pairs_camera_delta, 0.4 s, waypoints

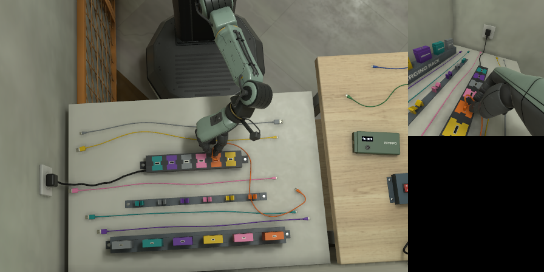R 26 50 1388, 3 60 80, -100 7 -1, 0, tips 19 49 149, 22 62 150, 8 54 76, -14 52 67. Base. Camera 2269, 0 -20 -98

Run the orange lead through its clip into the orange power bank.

position x=+30 y=-40 z=-38 rotation rx=-3.3 ry=+3.8 rz=-14.8 thumb thumb_x=+1 thumb_y=+10 thumb_z=-3 index index_x=+2 index_y=-9 index_z=-3 middle middle_x=+0 middle_y=+0 middle_z=-1 ring ring_x=+0 ring_y=-1 ring_z=+0 | base forward=+0 left=+0 turn_left=+0.0
